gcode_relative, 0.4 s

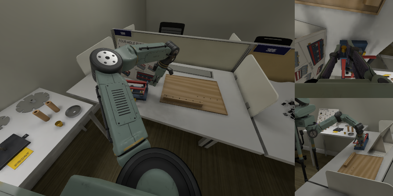R 785 89 94, -2 34 -94, -100 -6 -1, 15. Base. Head 12 48. Camera 233 16 544, 65 14 -74, 21 -98 0

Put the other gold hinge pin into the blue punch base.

G91 G1 X0.3 Y3.8 Z-0.2 A0.0 B0.0 C0.0 S12.1
